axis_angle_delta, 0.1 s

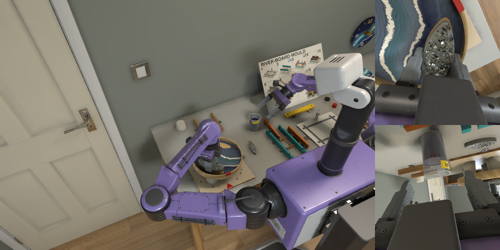R 581 -171 938, 11 76 -64, -99 14 0, 89. L 398 228 934, 0 0 -100, -67 75 0, 49. Base. Camera -248 507 1842, 70 -21 -69, -37 -92 -10

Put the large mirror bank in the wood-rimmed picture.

right position: 0.0 0.0 0.0
left position: 0.0 0.1 -1.4; rotation: -0.12 0.01 -0.99 0.3; gripper: 4.3
base: 0.0 0.0 0.0
